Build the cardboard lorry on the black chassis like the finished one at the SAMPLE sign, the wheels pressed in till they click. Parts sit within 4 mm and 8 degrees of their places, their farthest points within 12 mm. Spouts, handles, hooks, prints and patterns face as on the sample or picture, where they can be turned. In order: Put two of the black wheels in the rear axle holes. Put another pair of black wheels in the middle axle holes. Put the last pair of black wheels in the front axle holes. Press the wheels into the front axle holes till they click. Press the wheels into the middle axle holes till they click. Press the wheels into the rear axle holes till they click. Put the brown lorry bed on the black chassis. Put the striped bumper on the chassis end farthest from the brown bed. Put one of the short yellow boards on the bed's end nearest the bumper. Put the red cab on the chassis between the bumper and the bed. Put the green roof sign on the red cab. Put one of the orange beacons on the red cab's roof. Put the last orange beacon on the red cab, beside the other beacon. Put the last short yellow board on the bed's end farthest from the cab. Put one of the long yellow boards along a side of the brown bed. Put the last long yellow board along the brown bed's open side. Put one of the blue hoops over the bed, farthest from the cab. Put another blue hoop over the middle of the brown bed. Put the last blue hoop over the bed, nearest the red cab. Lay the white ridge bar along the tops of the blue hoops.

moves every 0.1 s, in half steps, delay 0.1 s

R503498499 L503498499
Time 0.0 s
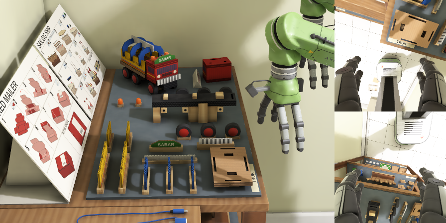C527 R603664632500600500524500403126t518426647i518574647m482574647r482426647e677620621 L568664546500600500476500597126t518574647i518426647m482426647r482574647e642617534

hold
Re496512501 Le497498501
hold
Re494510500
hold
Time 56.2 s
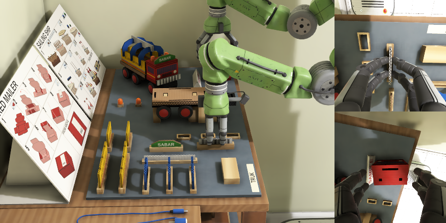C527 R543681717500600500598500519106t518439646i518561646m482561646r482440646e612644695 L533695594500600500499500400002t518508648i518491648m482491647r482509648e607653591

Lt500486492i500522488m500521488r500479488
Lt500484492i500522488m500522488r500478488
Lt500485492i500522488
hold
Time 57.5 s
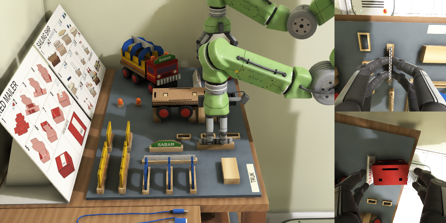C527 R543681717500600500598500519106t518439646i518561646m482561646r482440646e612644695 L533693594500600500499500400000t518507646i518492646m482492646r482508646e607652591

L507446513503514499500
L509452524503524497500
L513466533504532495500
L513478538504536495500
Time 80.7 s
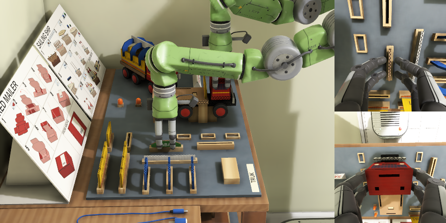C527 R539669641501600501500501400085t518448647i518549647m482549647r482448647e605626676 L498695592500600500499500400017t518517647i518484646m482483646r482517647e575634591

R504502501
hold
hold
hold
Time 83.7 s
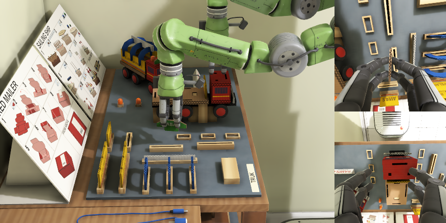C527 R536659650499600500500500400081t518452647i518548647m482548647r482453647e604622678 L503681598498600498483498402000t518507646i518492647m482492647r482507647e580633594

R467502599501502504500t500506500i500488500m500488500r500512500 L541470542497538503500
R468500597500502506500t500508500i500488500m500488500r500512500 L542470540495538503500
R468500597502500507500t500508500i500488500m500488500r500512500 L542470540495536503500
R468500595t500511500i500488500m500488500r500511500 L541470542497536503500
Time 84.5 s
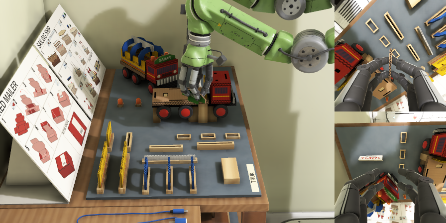C527 R521659692493600499500499400034t518474647i518524647m482524647r482477647e597626691 L521667617489599495431489429000t518507646i518492647m482492647r482507647e598632600

R497498516t500503499i500498499m500498499r500501499 L542470540497538501500
Rt500509498i500492497m500492497r500507498 L543470538497538503500
Rt500500501i500505502m500505502r500495502 L543470538497536503500
Rt500500501i500505502m500505502 L541470538495536503500
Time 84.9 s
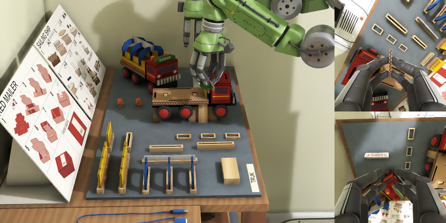C527 R520659695492600500500500400023t518478646i518517645m482517645r482482645e596626691 L528662625486599496416486448000t518507646i518492647m482492647r482507647e604630601

Ri500506502m500506502 L538470539495538503500
L540472540497538503500
L540474540497536503500
Rr500499500 L541482538497536503500
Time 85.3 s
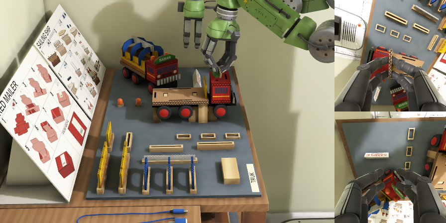C527 R520659695492600500500500400028t518478647i518522647m482522647r482479647e596626691 L537655633482598497405482474000t518507646i518492647m482492647r482507647e610627602

L536502532497532501500
L528522525497524501500
L517532514499514502500
L506530506
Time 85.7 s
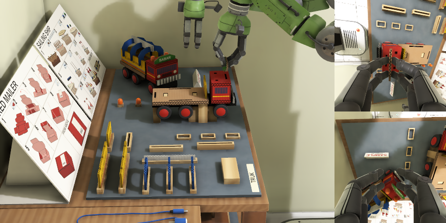C527 R520659695492600500500500400028t518478647i518522647m482522647r482478647e596626691 L544656641479598499402479499000t518507646i518492647m482492647r482507647e615629602

L502520501
L503506499500500500500
hold
hold
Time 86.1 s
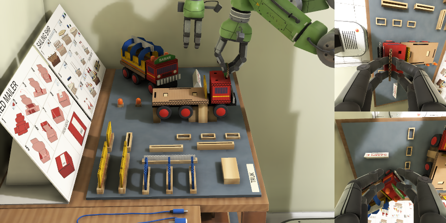C527 R520659695492600500500500400028t518478647i518522647m482522647r482478647e596626691 L545660641479598500402479500000t518507646i518492647m482492647r482507647e615631601

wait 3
R501498498 L501500498
R501498496
hold
hold
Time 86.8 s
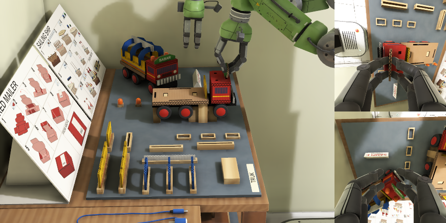C527 R519659695492600500500500400028t518478647i518522647m482522647r482478647e596626691 L545660641479598500402479500000t518507646i518492647m482492647r482507647e615631601

hold
L503500499501500496500
L503502499502498494500
L503502499
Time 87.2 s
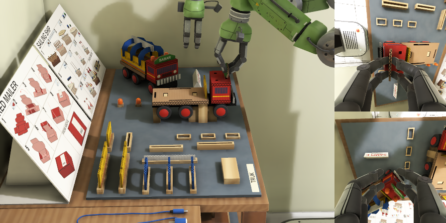C527 R520659695492600500500500400028t518478647i518522647m482522647r482478647e596626691 L545660641481598500402481500000t518507646i518492647m482492647r482507647e615630601

L503504499
L504502499
L506500500
L507500498
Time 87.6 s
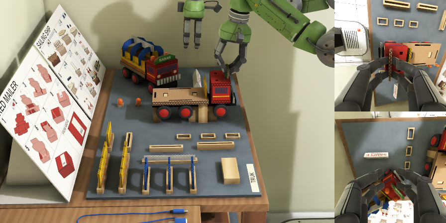C527 R519659695492600500500500400028t518478647i518522647m482522647r482478647e596626691 L545661641482598500402482499000t518507646i518492647m482492647r482507647e615630601

L505500497499500497500
Re511478499 L501500498499500489500
Re511478499 L496500499502500482500
L494502500501500477500
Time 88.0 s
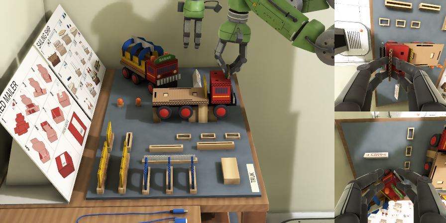C527 R519659695492600500500500400028t518478647i518522647m482522647r482478647e596626691 L545661641489599500401489499000t518507646i518492647m482492647r482507646e612628602

L492504500500500479500
L496502499500500487500
L501500498
hold
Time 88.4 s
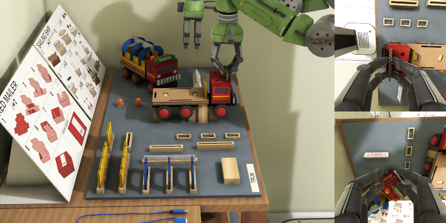C527 R519659695492600500500500400028t518478647i518522647m482522647r482478647e596626691 L544662641500600500400500499000t518507646i518492647m482492647r482507647e608624604

hold
L501502498501500496500
L498504499502502494500
L498508499499502496500
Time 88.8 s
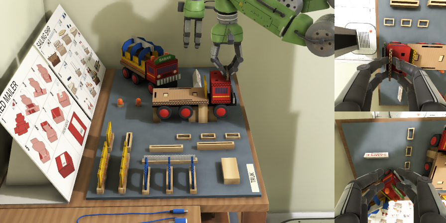C527 R520659695492600500500500400028t518478647i518522647m482522647r482478647e596626691 L544662641501600500400501499000t518507646i518492647m482492647r482507647e607624604

L501508498501500498500
hold
L503502499500500500500
L503500499
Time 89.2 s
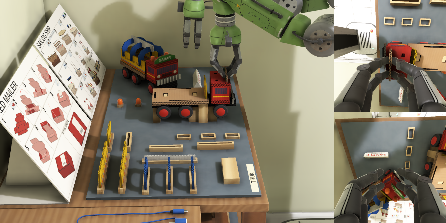C527 R519659695492600500500500400028t518478647i518522647m482522647r482478647e596626691 L544664641503600500400503500000t518507646i518492647m482492647r482507647e606624605

hold
Lt500489494i500517491m500517491r500483491
Lt500496499i500506498m500506498r500494498
Lt500501500i500499500m500499500r500501500
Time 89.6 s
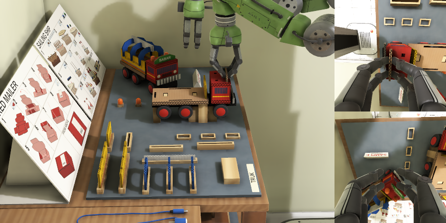C527 R519659695492600500500500400028t518478647i518522647m482522647r482478647e596626691 L544664641503600500400503500000t518508646i518492647m482492647r482507647e606624605

Lt500501500i500499500m500499500r500501500
Lt500502500i500498500m500499500r500501500
Lt500502500i500498500m500498500r500502500
Lt500506500i500494500m500494500r500506500
Lt500506500i500493500m500493500r500508500
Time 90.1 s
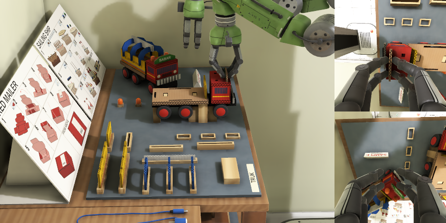C527 R519659695492600500500500400028t518478647i518522647m482522647r482478647e596626691 L544664641503600500400503500008t518512647i518488647m482488647r482511647e606624605

hold
Lt500502500i500497500r500503500
Lm500499500
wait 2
L503484499
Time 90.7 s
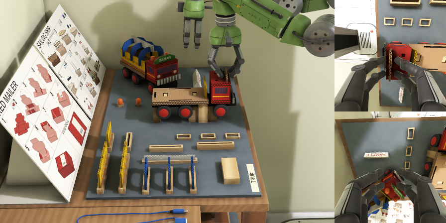C527 R519659695492600500500500400028t518478647i518522647m482522647r482478647e596626691 L544664641503600500400503500018t518517647i518483647m482483647r482517647e606624605

L503470499
L503464499
L503466499
L503478499
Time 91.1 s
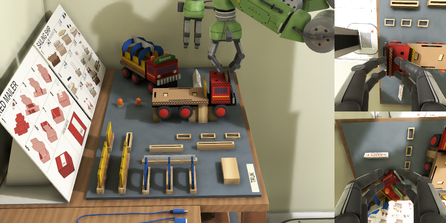C527 R519659695492600500500500400028t518478647i518522647m482522647r482478647e596626691 L544658641503600500400503500018t518517647i518483647m482483647r482517647e606619605

hold
hold
B501500500
B508503500
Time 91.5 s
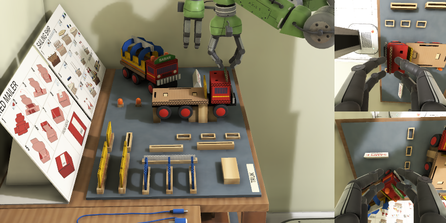C527 R519659695492600500500500400028t518478647i518522647m482522647r482478647e596626691 L544656641503600500400503500018t518517647i518483647m482483647r482517647e606618605

B520508500
B530512499
B534513499
B529512500
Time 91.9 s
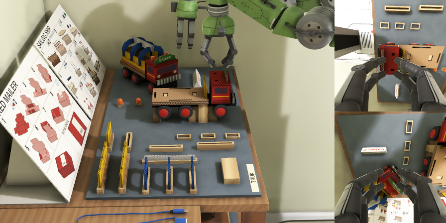C527 R511659692491600500500500400028t518478647i518522647m482522647r482478647e589626688 L536656638502600500400502500018t518517647i518483647m482483647r482517647e598618602

Re508488500 L498500499 B517507500
hold
hold
hold
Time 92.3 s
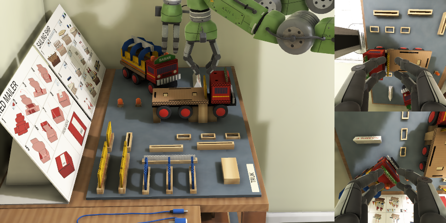C527 R503660688492600501500501400028t518478647i518522647m482522647r482478647e581625685 L527657634504600501400504500018t518517647i518483647m482483647r482517647e590618598

Re497490501
hold
hold
R495502496500500500500
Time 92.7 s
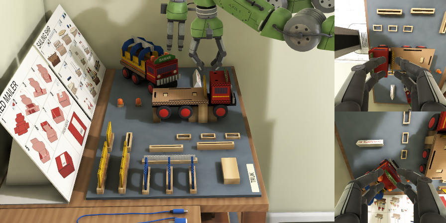C527 R504659689492600500500500400028t518478647i518522647m482522647r482478647e582624685 L528656636503600500400503500018t518517647i518483647m482483647r482517647e590618599

hold
hold
R508494500 L506496500
R503484499 L489502495499500502500
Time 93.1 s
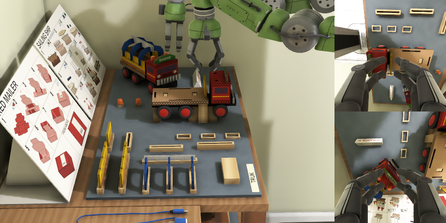C527 R505659689491600500500500400028t518478647i518522647m482522647r482478647e582624685 L529656635503600500400503500018t518517647i518483647m482483647r482517647e590618599

R495474496 L471508485499500502500
R485470489501500498500 L448516473500500506500
R473476479 L427520465501500509500
R454500465499500496500 L415522457501500511500
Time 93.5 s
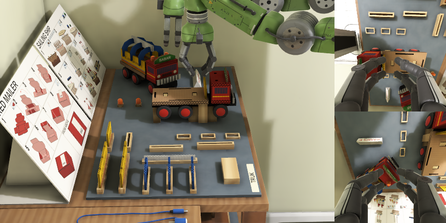C527 R502654688492600500500500400028t518478647i518522647m482522647r482478647e580621685 L520659632500600500400500500018t518517647i518483647m482483647r482517647e587620599

R439524454499500496500e440486483 L409524455500500513500e473516498
R427538446501500496500 L407526454500500513500
R424544441501500496500 L407524454500500513500
R425552443499500497500 L405524454500502515500
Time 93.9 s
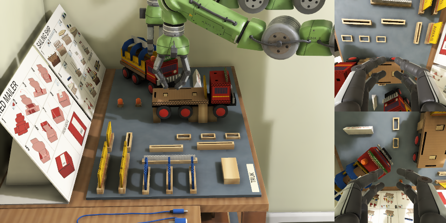C527 R486661676497600500499500400028t518478647i518522647m482522647r482478647e563616680 L497665621492600500400492500018t518517647i518483647m482483647r482517647e573623598

R433560448499500497500 L407524454500502515500
R446570458 L407524454500500513500
R458576466500500500500 L408524452500500513500
R473582479 L409524455500500515500
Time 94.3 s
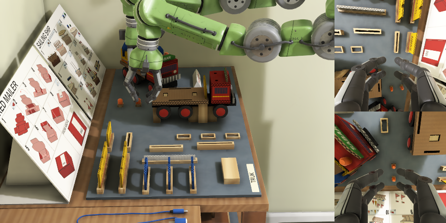C527 R473676667501600500499500400028t518478647i518522647m482522647r482478647e550615676 L476671611484599500401484501018t518517647i518483647m482483647r482517647e561622596

R483580486 L413526458500500515500
R494564494 L425534464500500513500
R501542498 L446542473499500510500
R504522501 L471542485
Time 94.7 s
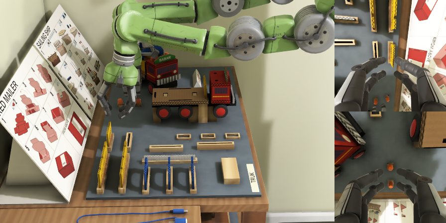C527 R471690665500600500499500400028t518478647i518522647m482522647r482478647e547618675 L459679604477597500403477501018t518517647i518483647m482483647r482517647e551620593

L492532493
L503516499
L504506501
hold
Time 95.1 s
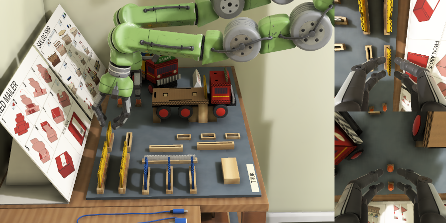C527 R471691665500600500499500400028t518478647i518522647m482522647r482478647e548618675 L458683603476597500403476501018t518517647i518483647m482483647r482517647e550621593

hold
R500508500
R498518499
R499522497
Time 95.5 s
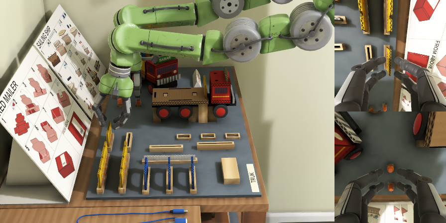C527 R470693665500600500499500400028t518478647i518522647m482522647r482478647e546618675 L458684603476597500403476501018t518517647i518483647m482483647r482517647e550621593

R503520499
R504512501
R506504502500498500500
R504498499
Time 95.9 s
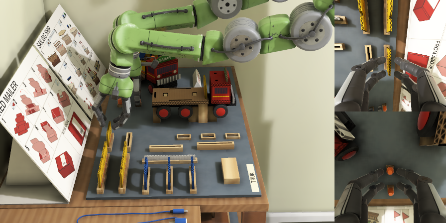C527 R470696665500600500500500400028t518478647i518522647m482522647r482478647e546618675 L458684603476597500403476501018t518517647i518483647m482483647r482517647e550621593

R504496499500500500500t500503500i500497500m500497500r500503500
Rt500505500i500495500m500495500r500505500
Rt500505500i500495500m500495500r500505500
Rt500505500i500494500m500494500r500505500
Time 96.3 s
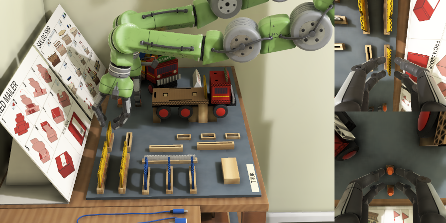C527 R470696665500600500500500400020t518482647i518518647m482518647r482482647e546618675 L458684603476597500403476501018t518517647i518483647m482483647r482517647e550621593

Rt500505500i500494500m500494500r500505500
Rt500505500i500494500m500494500r500505500
Rt500501500i500499500m500495500r500506500
Rt500503498i500494497m500495498r500505498
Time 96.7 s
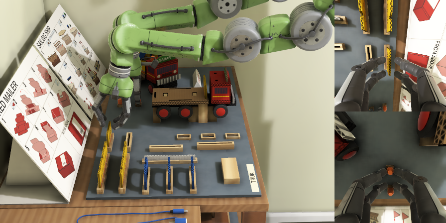C527 R470696665500600500500500400013t518486647i518515648m482512647r482487647e546618675 L458684603476597500403476501018t518517647i518483647m482483647r482517647e550621593

Rt500507497i500488495m500491496r500509496
Rt500511496i500484493m500488494r500512494
Rt500511496r500509495
Rt500511496i500484494m500492496r500508496
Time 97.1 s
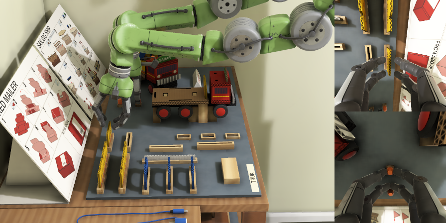C527 R470696665500600500500500400011t518487646i518514646m482506644r482494644e546618675 L458684603476597500403476501018t518517647i518483647m482483647r482517647e550621593

hold
hold
hold
R504484501
R504468499
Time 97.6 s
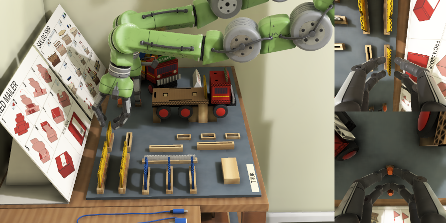C527 R470696665500600500500500400011t518487647i518513647m482506644r482494644e546618675 L458684603476597500403476501018t518517647i518483647m482483647r482517647e550621593

R512446495
R524428491
R541424481
R561432473 L504496499
